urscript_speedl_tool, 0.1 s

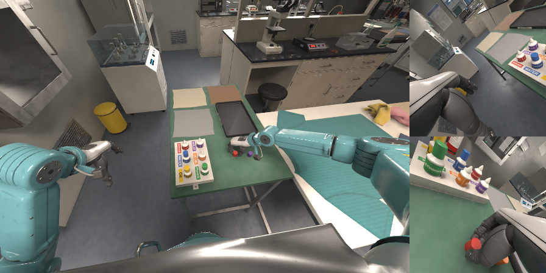R 159 605 396, 0 100 0, -82 0 58, 16, tips 15 28 125, 21 60 126, 4 59 125. L -298 406 217, 0 100 0, 14 0 -99, 96, tips 15 12 123, 21 -106 124, 4 -106 125. Base. Head -8 50. Camera 1426, 0 77 64, 100 0 0

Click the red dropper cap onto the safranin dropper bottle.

speedl(in_tool([0.004, -0.001, -0.102, 0.00, 0.00, 0.00]), a=5) # right
rq_move(250) # right
set_thumb([0.000, 0.000, 0.000]) # right
set_index([0.000, 0.000, 0.000]) # right
set_middle([0.000, 0.000, 0.000]) # right
speedl(in_tool([0.000, 0.000, 0.000, 0.00, 0.00, 0.00]), a=5) # left
rq_move(0) # left
set_thumb([0.000, 0.000, 0.000]) # left
set_index([0.000, 0.000, 0.000]) # left
set_middle([0.000, 0.000, 0.000]) # left
set_base([0.000, 0.000, 0.00])
set_head([0.00, 0.00])
